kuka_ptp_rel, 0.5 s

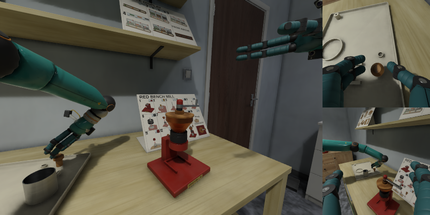R joints 48 45 9 91 121 -83 42, 488 -193 386, 11 99 -7, 99 -10 6, 126, tips 0 -75 146, 12 74 147, -12 74 147. L joints 91 36 -112 38 -89 99 31, 535 422 66, -36 62 -70, 93 30 -22, 41, tips 0 30 145, 12 -29 146, -12 -29 147. Torso joints 479. Base. Camera 200 9 274, 99 9 -14, 9 -100 0

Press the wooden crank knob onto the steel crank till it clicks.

L: PTP_REL {A1 -1.24, A2 -1.15, A3 0.00, A4 -1.92, A5 -0.14, A6 -0.75, A7 -0.44}
L: GRIP(41.5)
